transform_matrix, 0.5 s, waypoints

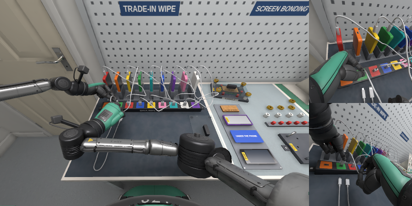R 418 168 85, 51 -4 -86, 75 -48 46, 0, tips 18 39 107, 19 51 108, 7 45 63, -10 43 56, -22 42 51. L 517 205 80, -14 -65 -75, -98 -1 19, 0, tips 15 -40 126, 16 -53 126, 7 -45 63, -10 -43 56, -22 -42 51. Base. Head 0 43. Camera 117 0 490, 67 0 -74, 0 -100 0
right matrix: 0.429 0.746 0.509 0.418 0.877 -0.480 -0.036 0.168 0.217 0.462 -0.860 0.085; gripper: 0.000; thumb: 0.018 0.039 0.107; index: 0.019 0.051 0.108; middle: 0.007 0.045 0.063; ring: -0.010 0.043 0.056; little: -0.022 0.042 0.051
left matrix: 0.128 -0.982 -0.136 0.517 -0.761 -0.010 -0.648 0.205 0.636 0.186 -0.749 0.080; gripper: 0.000; thumb: 0.015 -0.040 0.126; index: 0.016 -0.053 0.126; middle: 0.007 -0.045 0.063; ring: -0.010 -0.043 0.056; little: -0.022 -0.042 0.051
base: 0.000 0.000 0.000
head: -0.001 0.756

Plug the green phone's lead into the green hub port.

right matrix: 0.429 0.746 0.509 0.419 0.877 -0.480 -0.036 0.167 0.217 0.462 -0.860 0.085; thumb: 0.018 0.045 0.103; index: 0.020 0.046 0.105
left matrix: 0.128 -0.982 -0.136 0.518 -0.762 -0.009 -0.648 0.205 0.635 0.187 -0.749 0.075; thumb: 0.016 -0.056 0.120; index: 0.018 -0.039 0.121; ring: -0.011 -0.042 0.056
base: 0.000 0.001 0.000
